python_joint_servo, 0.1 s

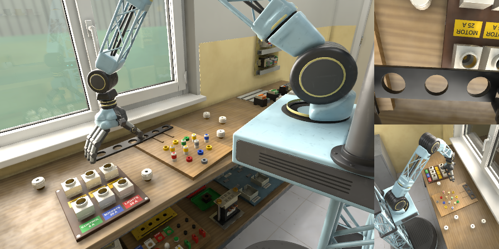R joints -12 45 12 102 -15 34 -48, 686 234 98, 0 0 -100, 16 99 0, 152, tips 0 -111 164, 30 108 165, 0 109 166, -30 108 166. Torso joints 553. Camera -50 644 544, 60 -69 -41, -77 -64 -5
arm.servo_j([-0.202, 0.790, 0.207, 1.787, -0.262, 0.593, -0.839])
arm.gripper.move(0.152)
arm.move_thumb(0.000, -0.111, 0.164)
arm.move_index(0.030, 0.108, 0.165)
arm.move_middle(0.000, 0.109, 0.166)
arm.move_ring(-0.030, 0.108, 0.166)
torso.move(0.553)

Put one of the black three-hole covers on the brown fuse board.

arm.servo_j([-0.285, 0.813, 0.204, 1.730, -0.251, 0.624, -0.764])
arm.move_thumb(0.000, -0.100, 0.170)
arm.move_index(0.030, 0.103, 0.168)
arm.move_middle(0.000, 0.103, 0.169)
arm.move_ring(-0.030, 0.103, 0.169)
